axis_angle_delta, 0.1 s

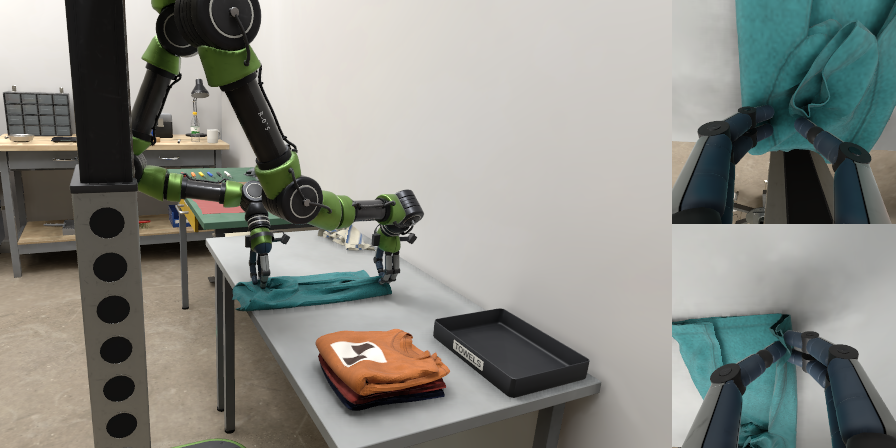R 571 -25 855, 0 5 -100, 1 -100 -5, 0, tips 0 -6 143, 12 8 145, -12 8 145. L 256 105 832, 0 -4 -100, 1 -100 4, 22, tips 0 20 145, 12 -19 147, -12 -19 147. Base. Camera -106 -1180 1372, 40 88 -27, 92 -40 5

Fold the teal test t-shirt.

right position: 0.0 0.2 -0.4; rotation: -0.72 0.70 0.00 0.2; thumb: 0.0 0.6 -0.2; index: 0.0 -0.5 -0.2; middle: 0.0 -0.6 -0.3
left position: -0.1 1.3 0.1; rotation: 0.95 0.15 -0.26 0.2; gripper: 2.7; thumb: 0.0 0.3 0.0; index: 0.0 -0.2 0.0; middle: 0.0 -0.3 0.0
base: 0.0 0.0 0.0
